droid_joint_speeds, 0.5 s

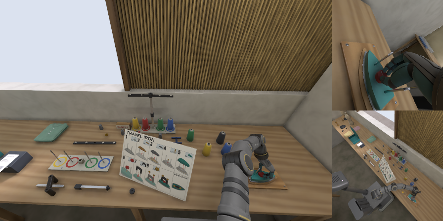R joints 16 81 -50 46 16 76 107, 422 -385 849, 0 -1 -100, -84 -54 0, 11, tips 13 28 103, 17 51 104, 4 53 104. Torso joints 584. Base. Camera 25 164 1574, 81 3 -59, 4 -100 0

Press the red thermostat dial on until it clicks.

[-0.02, -0.05, -0.01, 0.04, -0.01, 0.01, -0.02, 0.43, 0.000, 0.001, 0.000, 0.001, -0.001, -0.001, 0.000, 0.002, -0.002, 0.001, 0.000, 0.000, 0.000]
